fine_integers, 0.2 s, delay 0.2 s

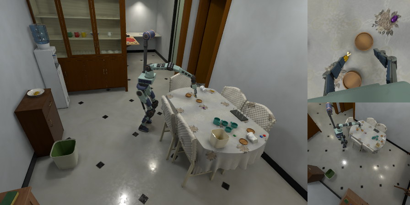R 759 -65 854, 34 1 -94, -1 -100 -1, 107. Base. Camera 562 -2217 2031, -16 82 -55, 97 23 6
75896,-6507,85439,-30828,189,-5443,10715,0,0,0

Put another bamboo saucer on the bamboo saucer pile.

81161,-9862,83698,-30677,263,-6782,10716,-11,-22,0
